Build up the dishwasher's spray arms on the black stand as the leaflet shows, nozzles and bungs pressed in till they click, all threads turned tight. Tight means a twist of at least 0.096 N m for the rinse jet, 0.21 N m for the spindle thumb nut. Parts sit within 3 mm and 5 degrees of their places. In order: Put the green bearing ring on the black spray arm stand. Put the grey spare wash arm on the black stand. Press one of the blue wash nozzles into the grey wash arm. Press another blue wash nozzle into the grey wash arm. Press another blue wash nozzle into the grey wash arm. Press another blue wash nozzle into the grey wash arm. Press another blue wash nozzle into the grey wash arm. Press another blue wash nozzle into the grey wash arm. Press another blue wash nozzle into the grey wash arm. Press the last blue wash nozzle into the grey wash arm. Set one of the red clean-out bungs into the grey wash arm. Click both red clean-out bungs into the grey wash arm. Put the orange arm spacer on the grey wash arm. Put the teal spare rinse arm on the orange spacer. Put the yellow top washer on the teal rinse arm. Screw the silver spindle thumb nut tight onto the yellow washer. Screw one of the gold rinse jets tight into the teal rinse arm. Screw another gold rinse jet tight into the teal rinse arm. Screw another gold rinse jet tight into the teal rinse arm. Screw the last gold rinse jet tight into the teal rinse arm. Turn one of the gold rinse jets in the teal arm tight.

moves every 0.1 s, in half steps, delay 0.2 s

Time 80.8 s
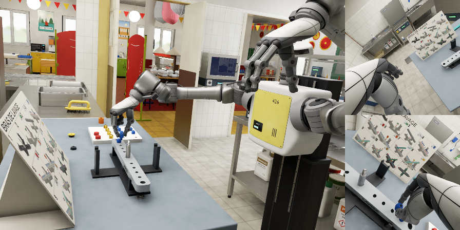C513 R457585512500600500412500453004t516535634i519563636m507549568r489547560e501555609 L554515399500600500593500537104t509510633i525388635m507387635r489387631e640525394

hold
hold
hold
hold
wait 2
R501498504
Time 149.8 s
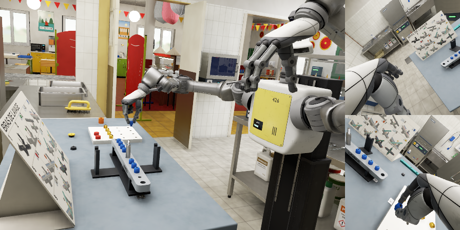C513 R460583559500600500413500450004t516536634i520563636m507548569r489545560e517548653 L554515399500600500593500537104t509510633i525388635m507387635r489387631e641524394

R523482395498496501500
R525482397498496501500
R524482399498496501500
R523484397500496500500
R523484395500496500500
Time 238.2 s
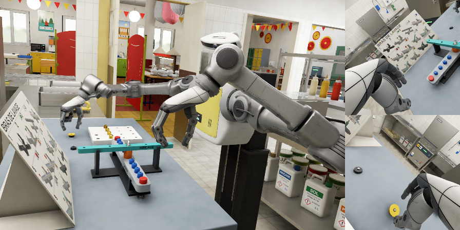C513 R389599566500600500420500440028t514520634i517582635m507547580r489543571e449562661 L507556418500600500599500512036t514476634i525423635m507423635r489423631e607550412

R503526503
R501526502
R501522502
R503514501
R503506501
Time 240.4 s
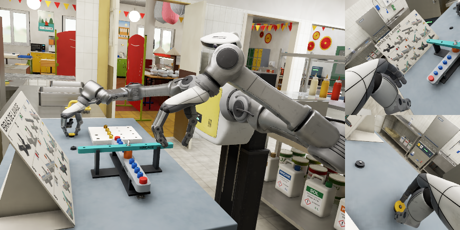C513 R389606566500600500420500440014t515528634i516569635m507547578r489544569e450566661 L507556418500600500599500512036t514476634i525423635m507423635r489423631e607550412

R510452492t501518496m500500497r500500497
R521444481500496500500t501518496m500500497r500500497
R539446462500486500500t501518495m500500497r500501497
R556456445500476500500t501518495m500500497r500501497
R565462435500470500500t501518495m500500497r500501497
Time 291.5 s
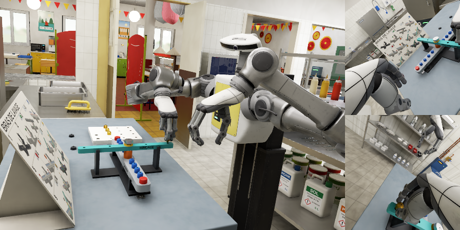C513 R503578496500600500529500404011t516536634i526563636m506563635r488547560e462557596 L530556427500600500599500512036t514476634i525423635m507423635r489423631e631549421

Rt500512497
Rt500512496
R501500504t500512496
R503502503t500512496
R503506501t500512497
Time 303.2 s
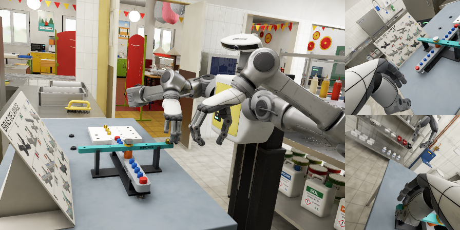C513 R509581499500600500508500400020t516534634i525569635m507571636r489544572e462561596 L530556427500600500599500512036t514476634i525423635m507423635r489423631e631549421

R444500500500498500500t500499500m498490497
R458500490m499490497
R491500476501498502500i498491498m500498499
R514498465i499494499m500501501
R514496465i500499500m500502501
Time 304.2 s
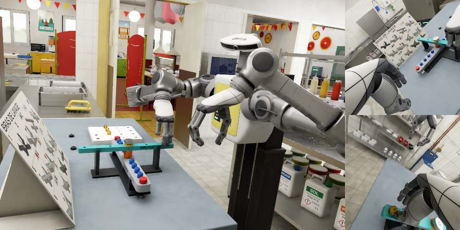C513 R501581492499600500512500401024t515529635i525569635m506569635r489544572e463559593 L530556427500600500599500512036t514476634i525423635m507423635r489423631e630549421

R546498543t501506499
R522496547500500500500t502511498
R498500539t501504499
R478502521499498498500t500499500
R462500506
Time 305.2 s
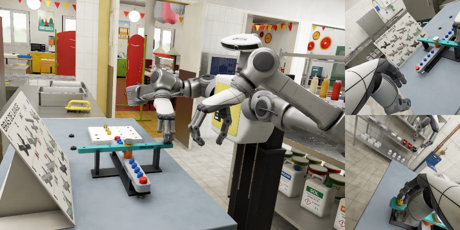C513 R500581499500600500518500402026t515532634i528577637m507571635r489544572e461560600 L530556427500600500599500512036t514476634i525423635m507423635r489423631e631549421

R517496466i500499500
R518498480500498500500
R525498499500498500500
R531498510498498501500i500501500
R544498514
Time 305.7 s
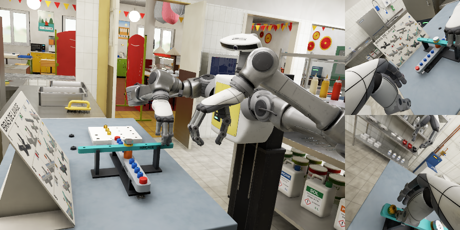C513 R501581492500600501520501402022t515531634i525569635m507569635r489544572e463559593 L530556427500600500599500512036t514476634i525423635m507423635r489423631e630549421

R548498527499496498500t500503500
R545498547501496497500
R523494549t502510499
R497498537500500500500t501503500
R475504520499498498500
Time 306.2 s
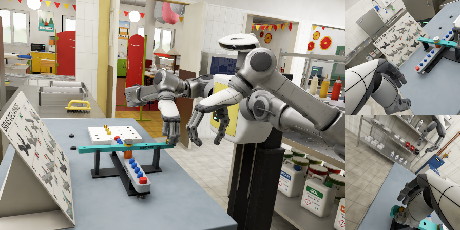C513 R508581496500600500523500403024t515529635i525570635m507569635r489544572e462559595 L530556427500600500599500512036t514476634i525423635m507423635r489423631e631550421

R462502501t500499500
R450500493503498501500
R444500493t500499500m498491497
R463500486500500500500m498489497
R497500475i498491498m500497499
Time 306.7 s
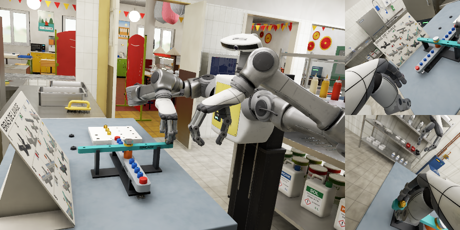C513 R503581499500600500526500403026t516532634i526572636m508578638r489544572e461560600 L530556427500600500599500512036t514476634i525423635m507423635r489423631e631549421

R520498467499498503500i499494499m500501500
R520496467i500499500
R521498481500498500500
R528498500
R532498511500498500500i500501500
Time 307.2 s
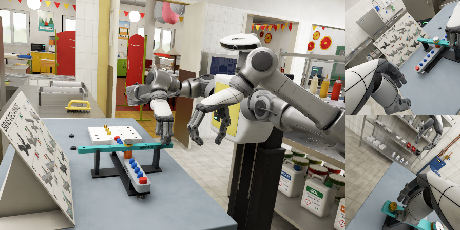C513 R500581492500600500527500404021t515532634i525568635m507569635r489544572e462558594 L530556427500600500599500512036t514476634i525423635m507423635r489423631e630549421

R541498517500496500500
R535498525
R515500535
R508500538
R512500527
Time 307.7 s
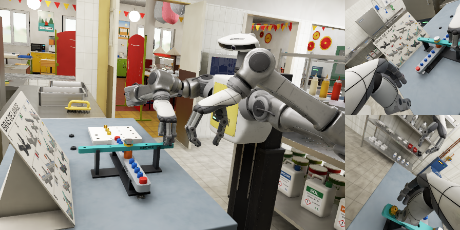C513 R502581492499600500529500404020t516533634i525569635m506569635r489544572e462558593 L528557426501600500599499512036t514476634i525423635m507423635r489423631e630550421

Rt498489501
Rt499497500
Rt500499500
Rt500501500
hold
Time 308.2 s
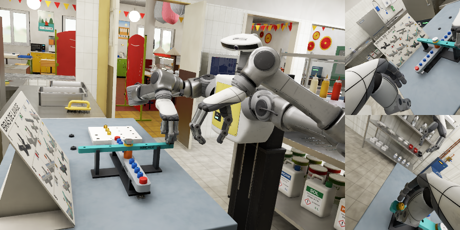C513 R504581497499600500529500404023t515530634i525569635m506569635r489544572e462559597 L531555428500600500599500512036t514476634i525423635m507423635r489423631e631549421

R499498503
hold
hold
hold
R503498501t500502500i500498500m500499500
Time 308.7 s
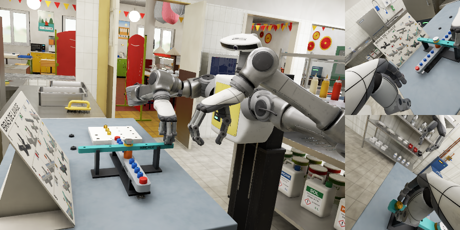C513 R503581496500600500529500404022t515531634i525569635m506569635r489544572e462559597 L530556427500600500599500512036t514476634i525423635m507423635r489423631e631549421

R504498500t501504500i500496500m500496500
R504498500t501504500i500496500
Rt501504500i500496500m500496500
Rt500499500i500496500m500501500
Ri500495500
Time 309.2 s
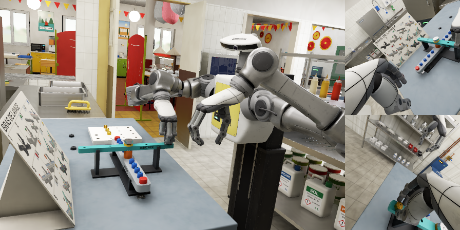C513 R503582496500600500529501404017t516533634i525566635m506567635r489544572e462559596 L530556427500600500599500512036t514476634i525423635m507423635r489423631e631549421

Rt501508498i500498499m500497499r500500499
Rt502521494i499494497m500491497r500500497
Rt504531488i498489495m500486494
R501498504500504500500t503531487i497486494m499485493r500500497
R503498503500514500500t503530488m499484493r500500497
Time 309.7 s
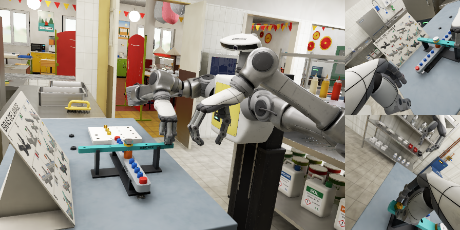C513 R503581496500600500529500404014t516535634i526564635m507566635r489544570e462559596 L530556427500600500599500512036t514476634i525423635m507423635r489423631e631549421

R504498500498526501500t503528488i497483493m500497499r500500497
R504498500500532500500t503528488m500500501r500500497
R504498500500534500500t503529488r500501497
R504498500498536501500t503528488r500501497
R506498500500536500500t503528488m500499499r500501497
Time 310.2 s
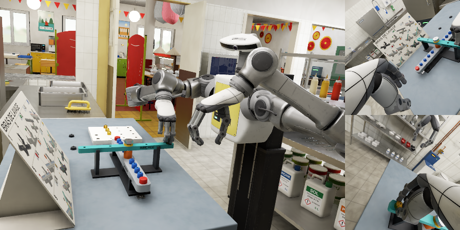C513 R503582496500600500513500401006t516537634i527564635m506555631r489544565e462560596 L530556427500600500599500512036t514476634i525423635m507423635r489423631e631549421

R506498500500536500500t503527489i496484494m500497498
R507498497498536501500t503527489r500501498
R507498497498536501500t503527489
R510498498500534500500t503528488r500501499
R509498496500536500500t503528488
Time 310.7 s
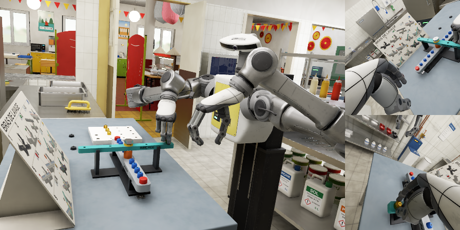C513 R502582496500600500480500402005t516537634i527564635m506553630r489545561e463560593 L530556427500600500599500512036t514476634i525423635m507423635r489423631e631550421

R509498496500534500500t503527488i495483493r500501500
R511498496500522500500t503529488i495484494
Rt503529488
Rt503529488
R511498494t503529488
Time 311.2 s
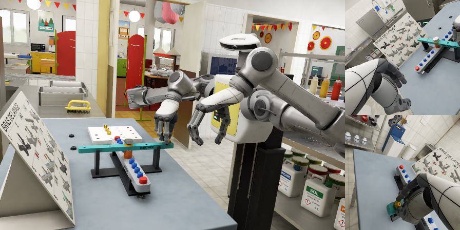C513 R502582497500600500454500411006t516537634i528566636m506552629r489547560e465560588 L529556427500600500599500512036t514476634i525423635m507423635r489423631e631550421

Rt503529488
Rt503529488
R503498501500500500500t503529488
Rt503529488
Rt503527488
Rt503527488
Rt503527488
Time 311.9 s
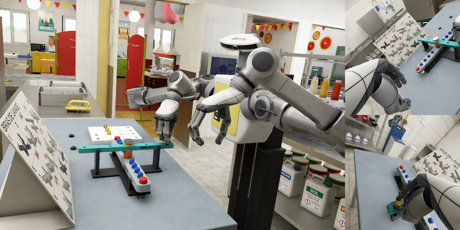C513 R502581497500600500456500410005t517538634i528567636m506552629r489547560e464560589 L530556427500600500599500512036t514476634i525423635m507423635r489423631e631550421

Rt503527488
Rt503527488
Rt503527488
Rt503527488
Rt503527488
Rt503527488
Rt503527488
Rt503527488
Rt503527488
Rt503527488
Rt503527488
Rt503527489
Rt503527489
Rt503527488
Rt503527488
Rt503527488
Rt503527489
Rt503527489i495481493
Rt503527488
R503498501500500500500t503527488
R503498501t503527488
Rt503526489
Rt503526489
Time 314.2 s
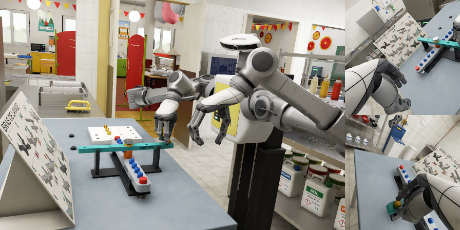C513 R502581497501600499456499410004t517539633i529567636m506552629r489547560e464561590 L530556427500600500599500512036t514476634i525423635m507423635r489423631e631549421

R501498502500500500500t503526489i494481492
Rt503526489
Rt503525489
Rt503525489
Rt503525489
R501498502500500500500t503525489
Rt503525489
Rt503525489
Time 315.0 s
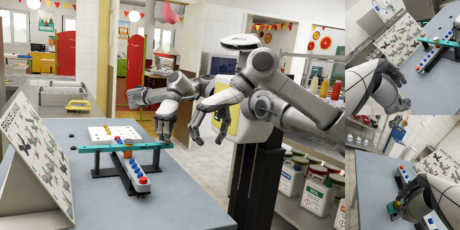C513 R502582497501600499457499410004t517539633i529568636m506552629r489547560e464561590 L530556427500600500599500512036t514476634i525423635m507423635r489423631e631549421

Rt503525489i494480492
Rt502517494i496487496
R504498499503506501500t500504499i499497499
R505498496503510501500t500499500i500501500
R505498496503506501500m500501500
Rt500501499i500502500m500502500
Rt500501499i500502500
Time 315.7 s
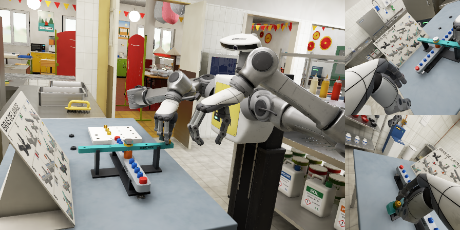C513 R502582497501600499455499411006t516537634i529567636m506552629r489547560e464561589 L530556427500600500599500512036t514476634i525423635m507423635r489423631e631549421

R504492500t500499499i500504500m500504501
R503474501t499495500i499506500m501512503r500498504
R498458505t499492500i498505499m501516504r500499505
R489452515500502500500i498502500m500513504r500499506
R477458530500504500500t500497501i498500500m500508503r500499506
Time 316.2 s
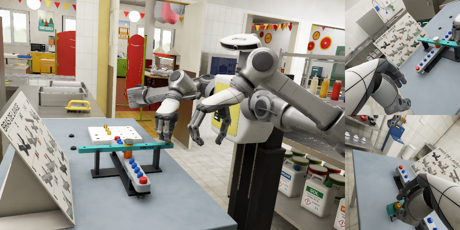C513 R502579497500600500454500411017t516533633i529573636m506559631r489546561e464559588 L530556427500600500599500512036t514476634i525423635m507423635r489423631e631549421

R457476550500508500500i499499500
R442494567500510500500t500501500r500499503
R433504577500512500500m500501500r500499502
R428508581500514500500
R428510581500514500500
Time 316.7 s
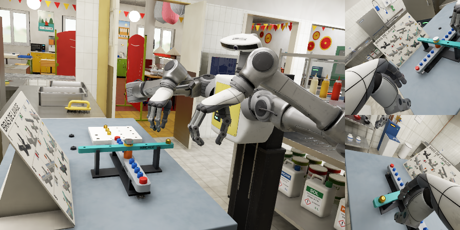C513 R493572507500600500449500414030t515527634i526574636m507573635r489544570e461555599 L530556427500600500599500512036t514476634i525423635m507423635r489423631e631549421

R428510581503514501500
R428514581503514501500
R428516581500514500500
R428518581500514500500
R428520582503514501500
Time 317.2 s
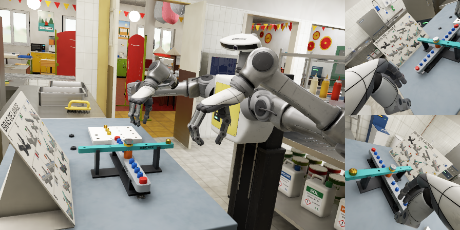C513 R473575528500600500438500421030t515528634i526574636m507574635r489543571e459560626 L530556427500600500599500512036t514476634i525423635m507423635r489423631e631550421

R430520580501514502500
R430522580500514500500
R428522581500514500500
R428524581501514502500
R430526580501514502500
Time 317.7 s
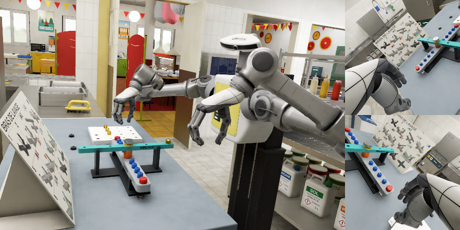C513 R453581550501600500429500430030t515528634i526574636m507574635r489543571e464563652 L530556427500600500599500512036t514476634i525423635m507423635r489423631e631550421

R436530573500514500500
R451540557500510500500e526504546
R467548538e521516528
R482556522501502502500e516528515
R495556508
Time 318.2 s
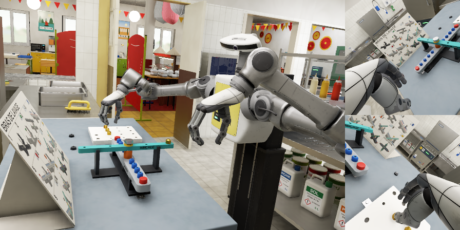C513 R435589570501600500421500439030t515528634i526574636m507574635r489543571e473564669 L530556427500600500599500512036t514476634i525423635m507423635r489423631e631550421

R501544502
R503526501
R503512501
hold
hold
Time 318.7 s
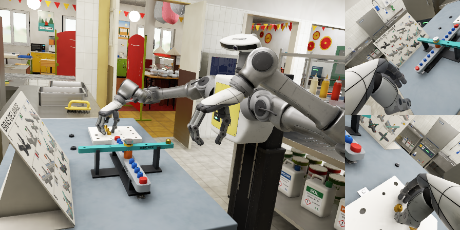C513 R432602572500600500420500440030t515528634i526574636m507574635r489543571e476570672 L530556427500600500599500512036t514476634i525423635m507423635r489423631e631550421

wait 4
Ri499500500
hold
R503500503
R507500506
hold
Ri501499499
hold
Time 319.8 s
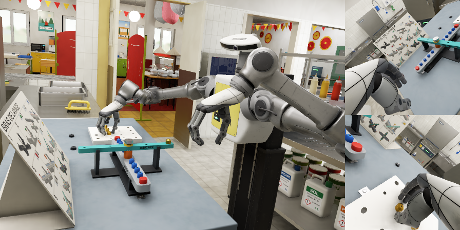C513 R433602572500600500420500440030t515528634i525574636m507574635r489543571e476571672 L530556427500600500599500512036t514476634i525423635m507423635r489423631e631550421

hold
Rt500499500i500502500
Rt500503500i500498501m500496500
Rt501504500m500495500
Ri500496500m500495500
Rt501503500i500494500m500495500
Rt500503500m500495500
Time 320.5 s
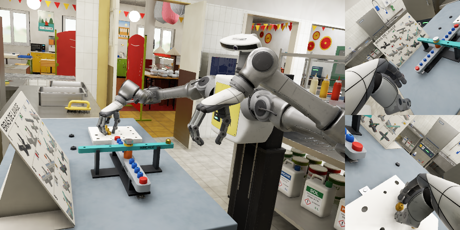C513 R433602573500600500420500440026t515530634i526573636m507570635r489543571e476571672 L530556427500600500599500512036t514476634i525423635m507423635r489423631e631550421

Ri500495500m500495500
Rt500503501i500494500m500495500
Rt500503501i500494500m500495500
Rt500499500i500494500m500500499
Rt500503499i499498499m500498499
